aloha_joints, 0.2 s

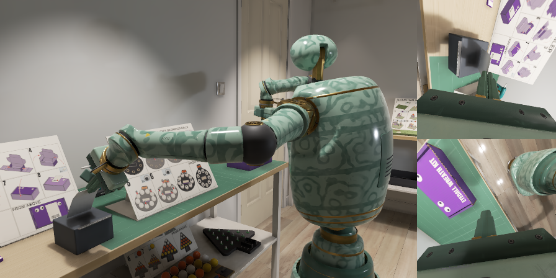R joints 126 51 -102 129 134 -103 38, 409 -195 1003, 9 0 -100, -93 35 -8, 0. L joints 115 104 -104 83 122 -50 -107, 464 682 971, 76 1 -65, 65 1 76, 0. Torso joints 255. Base. Camera -280 1146 1249, 59 -78 -18, -80 -60 -1
[2.005, 1.816, -1.819, 1.451, 2.128, -0.866, -1.861, 0.00, 2.203, 0.894, -1.776, 2.245, 2.341, -1.797, 0.670, 0.00, 0.255, 0.000, 0.000, 0.000]

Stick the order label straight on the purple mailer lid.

[2.001, 1.812, -1.711, 1.453, 2.114, -0.980, -1.776, 0.00, 2.203, 0.894, -1.776, 2.245, 2.341, -1.797, 0.670, 0.00, 0.255, 0.000, 0.000, 0.000]
